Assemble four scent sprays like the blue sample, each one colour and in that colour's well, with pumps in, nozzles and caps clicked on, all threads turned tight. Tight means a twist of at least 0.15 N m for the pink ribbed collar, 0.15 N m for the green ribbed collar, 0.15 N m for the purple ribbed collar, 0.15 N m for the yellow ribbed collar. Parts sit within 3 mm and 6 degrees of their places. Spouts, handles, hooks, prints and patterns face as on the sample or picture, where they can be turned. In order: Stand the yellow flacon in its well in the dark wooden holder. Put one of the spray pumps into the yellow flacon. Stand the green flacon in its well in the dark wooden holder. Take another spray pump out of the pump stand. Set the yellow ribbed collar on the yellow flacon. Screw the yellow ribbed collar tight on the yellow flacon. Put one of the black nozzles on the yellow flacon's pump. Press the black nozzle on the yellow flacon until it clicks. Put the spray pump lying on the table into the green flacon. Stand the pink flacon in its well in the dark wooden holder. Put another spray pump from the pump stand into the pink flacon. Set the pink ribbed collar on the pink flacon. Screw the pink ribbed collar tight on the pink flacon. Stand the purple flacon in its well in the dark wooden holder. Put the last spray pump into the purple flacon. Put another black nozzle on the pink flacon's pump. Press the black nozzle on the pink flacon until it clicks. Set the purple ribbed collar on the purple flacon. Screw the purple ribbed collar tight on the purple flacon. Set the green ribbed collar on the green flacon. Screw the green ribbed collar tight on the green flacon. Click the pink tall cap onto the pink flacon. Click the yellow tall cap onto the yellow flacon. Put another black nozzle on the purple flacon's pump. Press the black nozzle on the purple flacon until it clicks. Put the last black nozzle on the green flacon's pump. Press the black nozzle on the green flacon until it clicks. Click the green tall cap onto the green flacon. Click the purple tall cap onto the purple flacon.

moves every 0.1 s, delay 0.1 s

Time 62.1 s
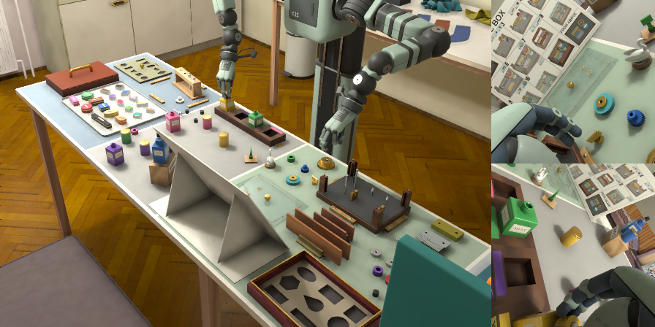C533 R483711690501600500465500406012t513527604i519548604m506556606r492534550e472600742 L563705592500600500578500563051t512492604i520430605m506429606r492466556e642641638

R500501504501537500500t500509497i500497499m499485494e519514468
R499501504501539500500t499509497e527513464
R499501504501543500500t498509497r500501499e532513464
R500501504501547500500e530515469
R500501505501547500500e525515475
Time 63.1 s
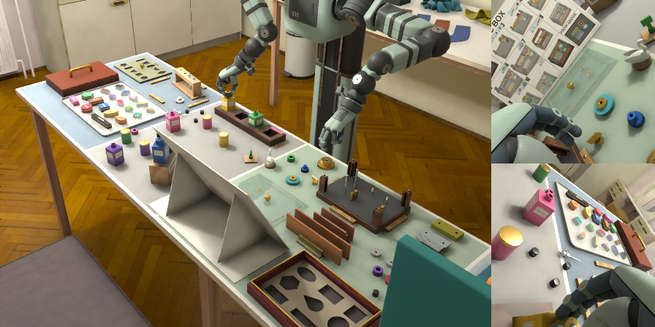C533 R482711690499600500401500514009t516527604i519545603m506554606r492536547e493610716 L563705592500600500578500563051t512492604i520430605m506429606r492466556e642641638

R502499502t499499500i500502501m500501500
R502497502t499499500i500502500
R502497502500493500500t499495500i500505500m500504499
R501498502500479500500t497489501i500514501m499508499r500499504
R500499502500466500500i500517501m499508498
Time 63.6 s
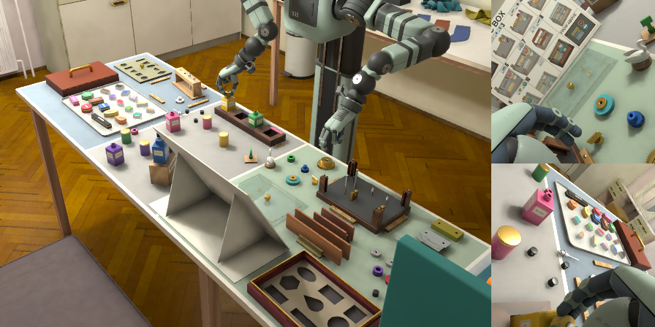C533 R482710690500600500401500511016t516525604i519549604m506557606r492536547e493609717 L563705592500600500578500563051t512492604i520430605m506429606r492466556e642641638

R500499501500457500500t497494500i500511501m500504499r500499505
R500499501500454500500t498498500i500503501m500501500r500499505
R500499501500457500500m500499501
R500500502500459500500e473489532
R500500502500462500500e477489532
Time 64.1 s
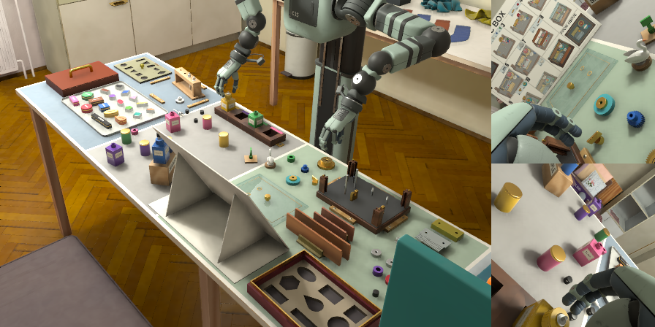C533 R483710690500600501420500439035t513516604i519563605m505564605r492534554e484602727 L563705592500600500578500563051t512492604i520430605m506429606r492466556e642641638

R500499501500464500500r500500501
R500498500499463500500
R500499500499461500500
R499500501500459500500
R500500501500455500500
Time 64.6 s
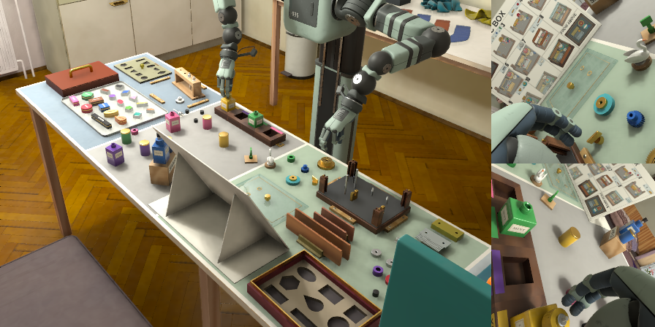C533 R483710690499600500480500402035t513516604i519563606m505563606r492534556e470600746 L563705592500600500578500563051t512492604i520430605m506429606r492466556e642642638

R501499501500451500500
R501499501500450500500
R501500501500450500500
R500500501500450500500
R500499502500450500500
